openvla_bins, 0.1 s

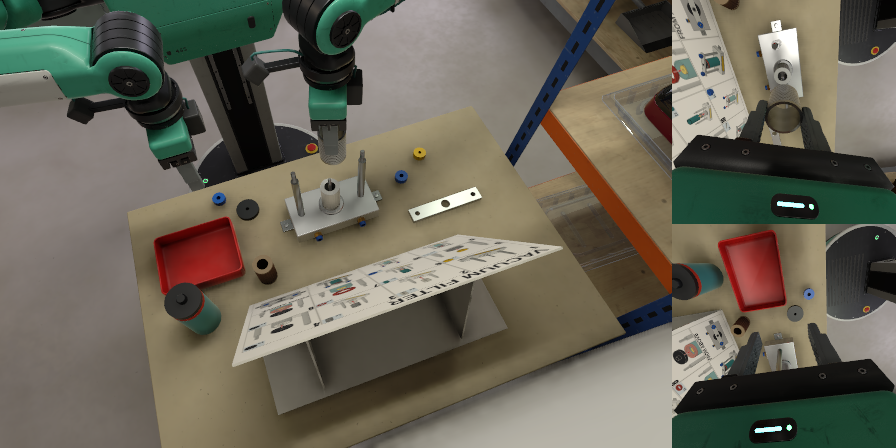R -225 -91 648, 3 46 89, -34 -83 44, 60. L -7 -138 639, 3 46 89, 0 -89 46, 43. Base. Camera 745, -3 -45 -89

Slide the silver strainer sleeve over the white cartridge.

128 128 128 128 128 128 139 126 133 135 128 128 128 76 128 128 128
